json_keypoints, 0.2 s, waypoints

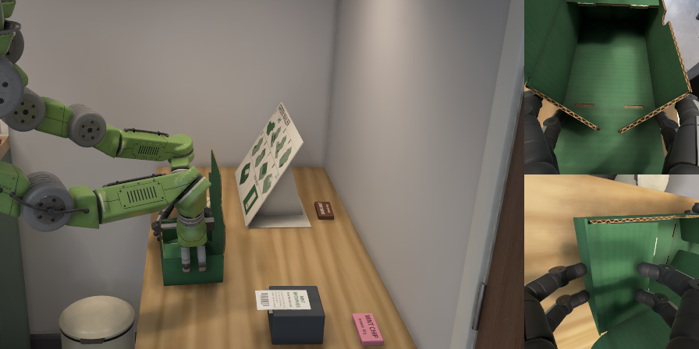R 495 -23 65, 13 40 -91, 13 90 42, 56, tips 19 -35 136, 18 37 136, -18 36 136, -18 -36 136. L 520 168 32, -9 -70 -71, -99 13 0, 126, tips 18 78 144, 18 -84 141, -18 -67 147, -18 68 148. Base. Camera 161 -1429 861, 31 87 -37, 95 -32 4
{"right": {"points": [480.1, -71.9, 173.6, 490.5, -57.4, 49.1, 500.3, 10.6, 80.8], "thumb": [19.1, -35.0, 135.9], "index": [18.4, 36.6, 135.8], "middle": [-18.4, 36.2, 135.7], "ring": [-18.4, -36.1, 135.8]}, "left": {"points": [530.9, 252.0, 116.4, 447.1, 177.5, 31.8, 592.0, 158.4, 31.2], "thumb": [18.0, 78.3, 144.4], "index": [18.4, -84.3, 140.8], "middle": [-18.4, -67.5, 147.3], "ring": [-18.4, 67.6, 147.6]}, "base": [0.0, 0.0, 0.000]}

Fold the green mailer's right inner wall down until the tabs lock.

{"right": {"points": [484.6, -49.4, 169.6, 491.5, -59.8, 44.8, 501.5, 10.6, 60.7], "thumb": [19.3, -34.4, 135.8], "index": [18.4, 34.2, 136.1], "middle": [-18.4, 36.3, 135.6], "ring": [-18.4, -36.4, 135.6]}, "left": {"points": [531.2, 251.7, 116.1, 447.5, 177.1, 31.4, 592.3, 158.3, 30.9], "thumb": [18.1, 74.9, 146.2], "index": [18.4, -80.4, 143.1], "middle": [-18.4, -67.7, 147.3], "ring": [-18.4, 67.5, 147.5]}, "base": [0.0, -0.1, -0.001]}
